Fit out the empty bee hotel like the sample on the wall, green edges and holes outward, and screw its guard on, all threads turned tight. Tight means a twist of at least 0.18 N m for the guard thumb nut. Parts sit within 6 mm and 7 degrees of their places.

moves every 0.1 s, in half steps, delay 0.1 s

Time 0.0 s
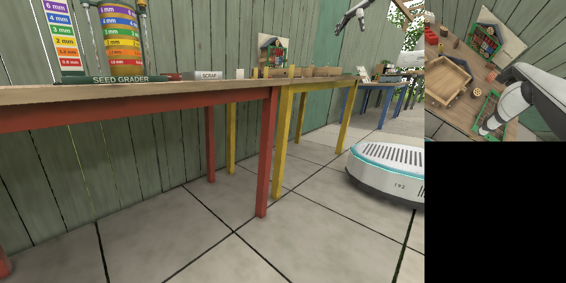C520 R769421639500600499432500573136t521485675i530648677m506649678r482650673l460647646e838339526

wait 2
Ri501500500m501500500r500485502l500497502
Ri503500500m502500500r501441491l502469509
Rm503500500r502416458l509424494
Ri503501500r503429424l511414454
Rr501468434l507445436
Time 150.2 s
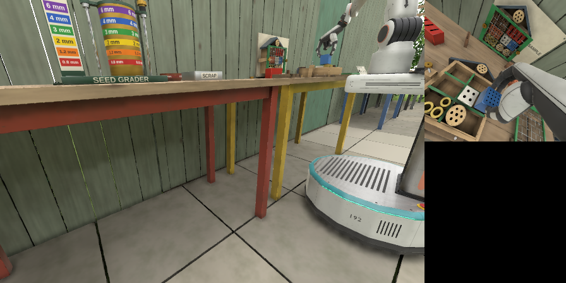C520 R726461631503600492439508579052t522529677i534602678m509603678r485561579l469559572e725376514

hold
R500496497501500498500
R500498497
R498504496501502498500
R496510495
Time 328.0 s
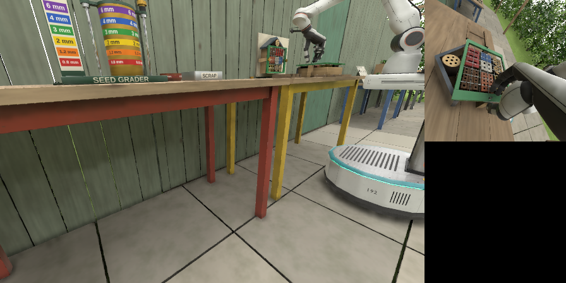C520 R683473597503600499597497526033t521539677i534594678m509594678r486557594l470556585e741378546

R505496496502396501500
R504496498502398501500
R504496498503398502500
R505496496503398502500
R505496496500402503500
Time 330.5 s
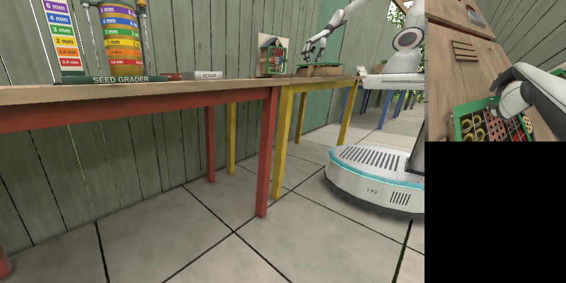C520 R684472597496600499400496508033t521539677i534594678m509594678r486557594l470556585e781368528

R502502501498424499500
R502502501498412499500
R502502504498402499500
R502504504497402498500
R500506503498410496500
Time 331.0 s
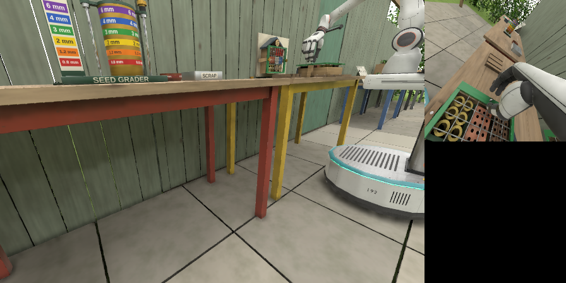C520 R684472598495600498422495438033t521539677i534594678m509594678r486557594l470556585e767371547

R502504501498436496500
hold
R503500500498494496500
hold
Rt500501500i500499500
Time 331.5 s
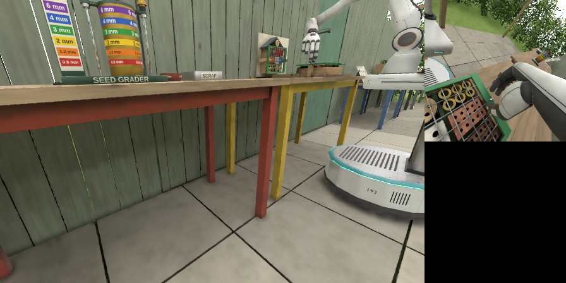C520 R684473598497600496459495409033t521539677i534594678m509594678r486557594l470556585e756376558

Rt500505500i500494500m500495500
R503500500
Rt500505500i500494500m500495500
Rt500504500i500494500m500495500
R503498500t500504500i500494500m500495500
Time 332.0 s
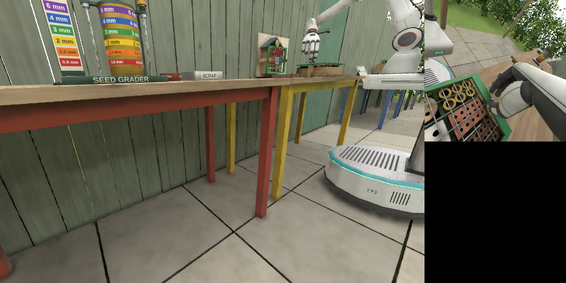C520 R684473598498600495459495409023t522544677i534588678m509589678r486557594l470556585e756376559

Rt500504500i500494500m500495500
Rt500504500i500494500m500495500
Rt500504500i500494500m500495500
Rt500504500i499493500m500495500
Rt499504500m500495500
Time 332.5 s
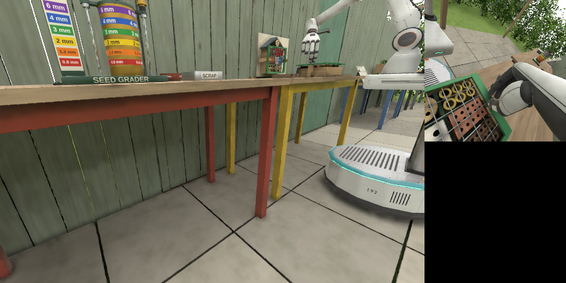C520 R684473598498600495459495409008t522550677i534578679m509581678r486557594l470556585e756376559

Rt499504500m500495500
Rt500505500m500495500
R503500500500524500500t500505500m500497500
R503500500500558500500t500503500m500499500
R504498498502586501500t500504499i500496499m500498499r499500499l500500499
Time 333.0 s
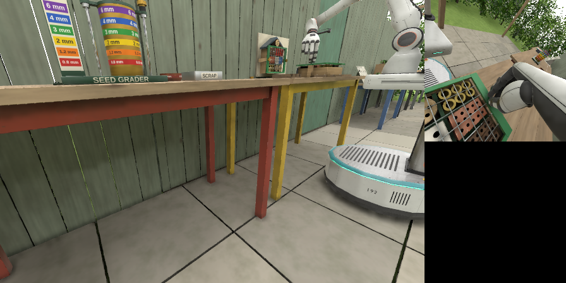C520 R684473598498600495453495412000t521556677i533574679m509574678r486557594l470556585e757376558

R503498495503598500500t501510496i499493497m499495497r500500496l501500496
R503496495503598502500t502516493i498490496m499492495
R502496497503590502500r500500496l501501496
R501496496503582502500t502515494m500496498r500500496l501501496
R500496497503566502500m500497499r500500496
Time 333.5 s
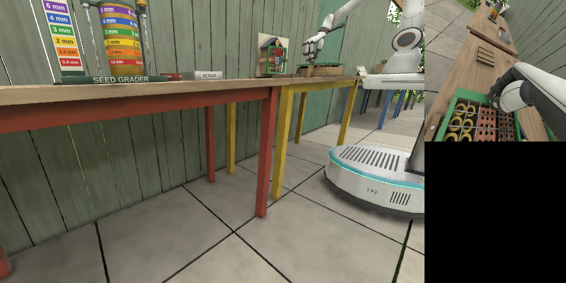C520 R684474598498600497405497469000t521559675i533570677m508569675r486557591l470556581e774368538

R500496497503554502500t502510497i499495498m500499500r500501496l500501497
R500498497504548501500t501506499i499497499m500500501r500501496l500501497
R500498497504546501500t500504500i499498500m500501501r499502498l500501498
R501498498504542501500t500504499r499502500l500500501
R500498500503536500500t500503499
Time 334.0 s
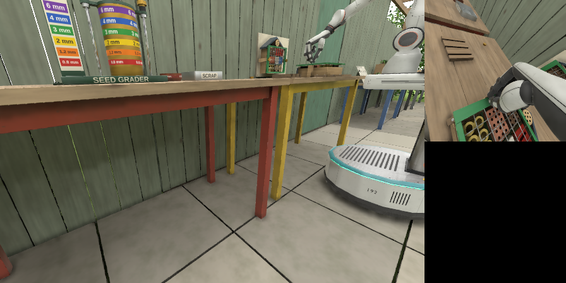C520 R685474598498600499404498529000t522558676i534571678m508570677r486558584l470558576e784368525

R498498499503532500500t500504499r500500501
R498498499503530500500t499505499i500498500m500499500r500500501l501499501
R498498499502530501500r500500502l501499501
R500498500502530501500
R498498499503530500500t500505498i500498499m500498499r500500501
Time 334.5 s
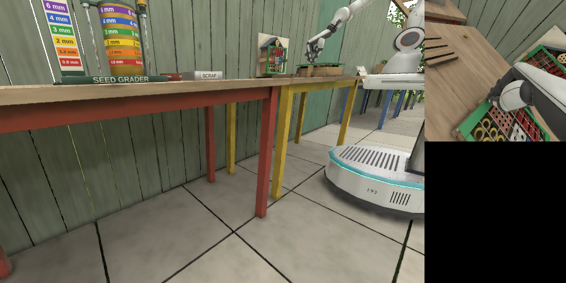C520 R685474597498600500418498557000t522559677i533568677m508571677r486558586l470557578e788368522

R497498500501530498500
R499500502501530498500i499498499l500500501
R500500500501534498500m500499500
R500498500501540498500t502507498
R499498502503544500500t501508498i500500501m500498499r500500499l501500499
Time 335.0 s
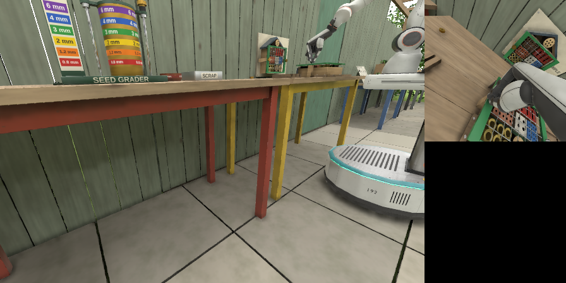C520 R685474597499600501439499579000t521558676i532565676m509570677r486558587l469557579e789368523

R499498502503544500500t502509497i500502500m500497499r499500500l501500500
R497498500501552498500i501500500r500500499l501500499
R497500500501570498500i500499500r500501498l500501499
R496502502501586498500t500505498m500498499r500500499
R498502503500594497500i499498499l501500500
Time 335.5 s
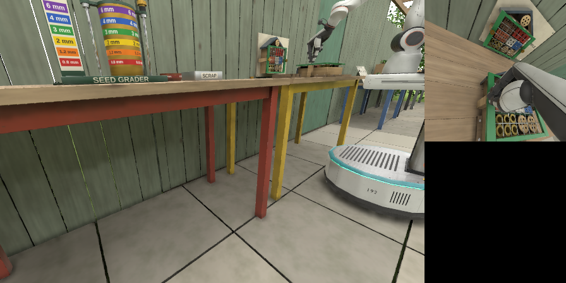C520 R685474597500600502485498599000t522558676i534568677m509570677r486558586l470557578e782368529

R499502502500596497500t501507498r500500501
R499502502501600496500r500500501l501499501
R499502502499604494500
R499504502498604496500
R502504501497602498500t502505499i500501500m500499500
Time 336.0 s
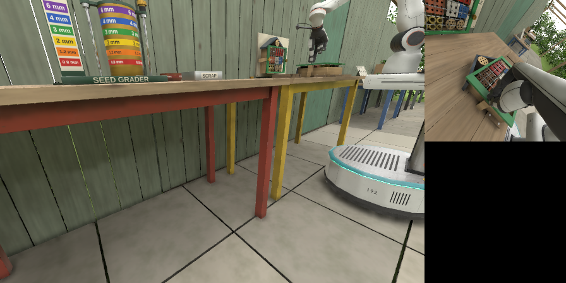C520 R684473598503600502570497572000t520556677i533567677m509570677r486558587l470557579e753372538

R503502502498604499500m500500501r500500499l500500499
R503502502498602499500t503508498i499500500m500499500r499500500l500501500
R503502502497596500500
R503502502497586500500r500500501l501500501
R503502502497552500500i500499500
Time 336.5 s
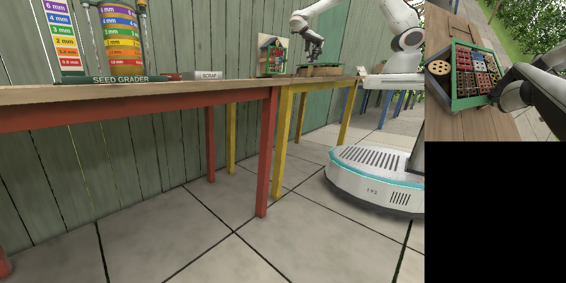C520 R684473598504600499599496485000t519557677i532567677m509569677r485558587l469557579e736383553

hold
hold
R503500500
Rr500500499l500500499
R503494500
R503488500r500501497l500501498
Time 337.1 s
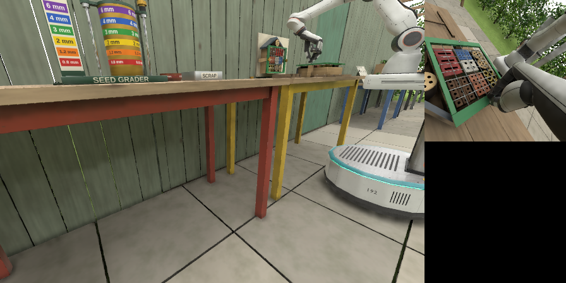C520 R683473598504600497593495463000t519558676i533569678m509568677r486558587l470557579e734386557

R504482498r500501497l501501497
R503482500t502501500i500503500m500503500r500500499l501500500
Rm500503500r500499504l501499503
R503496500r500499506l501499505
Rt501502500
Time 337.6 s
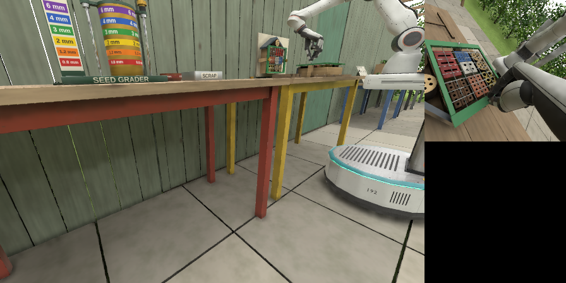C520 R683470598504600497593495463000t521558677i534572678m509572678r486558586l470557578e735385556

Rt500503499m500499499r499500501l500500501
Rt500502499
Rm500499500
Rr500500499
hold
Rt500497500i500504500m500505500r500500501
Rt500487500i501510501m500512500r500500503l501500502
Rt500484500i500518500m500518500l501499503
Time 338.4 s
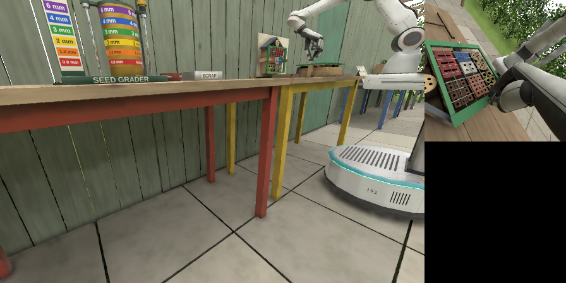C520 R683470598504600496593495463000t521558676i534575678m509575677r486558590l469556581e735385556

Rt500484500m500516500r500500503l500500503
Ri500511499l500499502
Ri500505500r500499502
hold
hold
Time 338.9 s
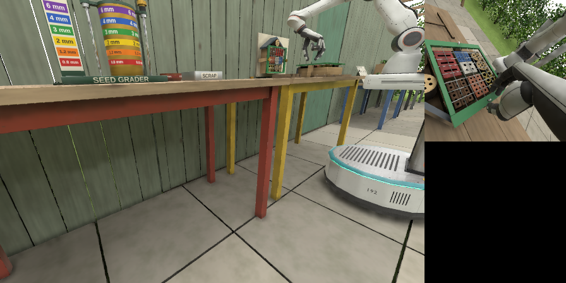C520 R683470598504600496593495463032t521540676i534593678m509593678r486557594l469555585e735385556

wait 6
R504510498
R504522498502500501500
R504516498
hold
hold
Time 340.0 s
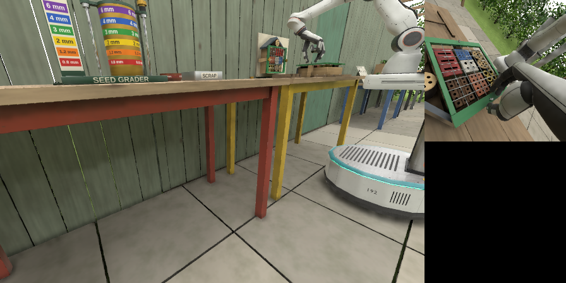C520 R684473598504600497593495463033t521539676i534594678m509593678r486557594l469555585e735385556

hold
R503498500500466500500
R501498498502428501500
R501496496502406501500
R501494496502400501500
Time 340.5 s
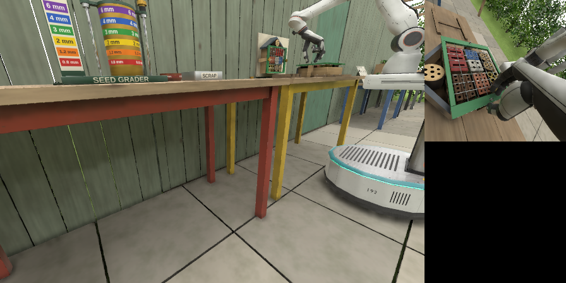C520 R684473598504600498598496480033t521539676i534594678m509593678r486557594l469555585e737382552

R502494497500394500500
R502496497502394501500
R502496497502394501500
R503496495502396501500
R505496496503398502500
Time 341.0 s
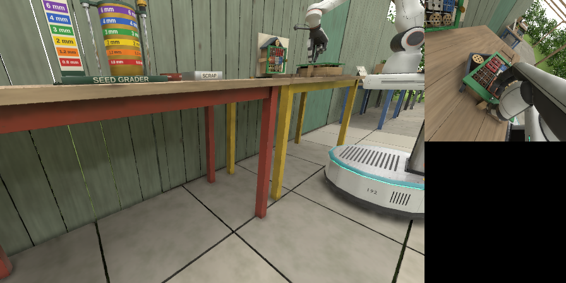C520 R684473598502600501566498575033t521539676i534594678m509593678r486557594l469555585e755372538

R505496496503398502500
R506496499502402501500
R506498499500406503500
R506496499502424504500
R506496499502444504500
